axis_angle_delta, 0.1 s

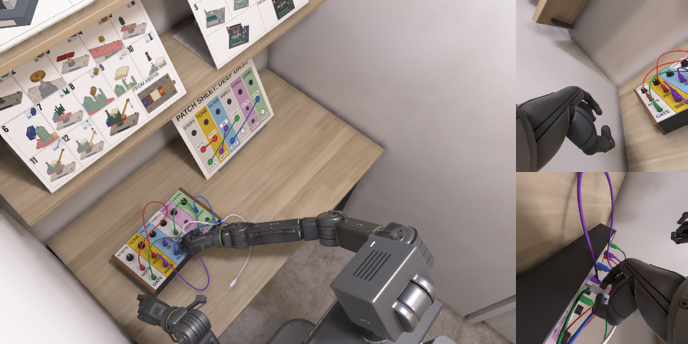R 620 19 886, 94 8 -34, -8 100 2, 1, tips 14 29 90, 16 47 92, 5 38 52, -9 36 46, -18 35 42. L 495 244 1007, 33 9 -94, -91 -25 -34, 12, tips 14 -22 90, 14 -57 92, 5 -37 62, -8 -34 55, -18 -33 50. Base. Camera 154 285 2187, 30 -41 -86, -75 -66 6

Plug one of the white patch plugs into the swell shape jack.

right position: 0.0 -0.3 -0.4; rotation: -0.99 -0.11 -0.09 0.1; gripper: 0.0; thumb: 0.2 1.3 -0.7; index: 0.2 -1.3 -0.9; middle: 0.0 0.0 0.1; ring: 0.0 0.0 0.0; little: 0.1 -0.1 0.1
left position: 0.0 0.0 0.0; thumb: -0.1 0.0 0.0; index: 0.0 0.0 0.0; middle: 0.0 0.0 0.0; ring: 0.0 0.0 0.0; little: 0.0 0.0 0.0
base: 0.0 0.0 0.0
